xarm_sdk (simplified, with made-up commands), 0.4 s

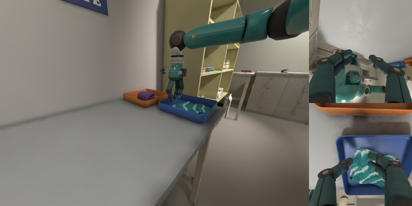R 427 -471 61, 1 -1 -100, 9 -100 1, 34, tips 0 -26 146, 12 25 146, -12 25 147. L 557 248 199, -48 -35 -80, 61 -80 -2, 40, tips 0 29 145, 12 -28 147, -12 -29 147. Base. Head -46 20. Camera 167 -67 204, 65 -68 -34, -72 -70 0
right.set_servo_cartesian([427.3, -470.8, 61.1, 179.4, -0.5, 5.2])
right.set_gripper_position(226)
right.move_thumb(0.0, -26.1, 145.6)
right.move_index(11.5, 24.5, 146.4)
right.move_middle(-11.5, 24.6, 146.8)
left.set_servo_cartesian([556.6, 248.4, 198.9, -178.6, 36.7, 38.1])
left.set_gripper_position(269)
left.move_thumb(0.0, 28.8, 145.4)
left.move_index(11.5, -27.7, 146.9)
left.move_middle(-11.5, -28.6, 146.8)
base.move(0.0, 0.0, 0.0)
head.move(-45.9, 20.0)

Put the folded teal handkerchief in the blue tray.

right.set_servo_cartesian([430.6, -467.4, 62.1, 179.8, -0.3, 26.8])
right.set_gripper_position(228)
right.move_thumb(0.0, -26.3, 145.6)
right.move_index(11.5, 24.8, 146.4)
right.move_middle(-11.5, 24.9, 146.7)
left.set_servo_cartesian([556.6, 248.5, 198.9, -178.6, 36.7, 38.1])
left.set_gripper_position(270)
left.move_thumb(0.0, 28.9, 145.3)
left.move_index(11.5, -28.3, 147.0)
left.move_middle(-11.5, -28.4, 146.8)
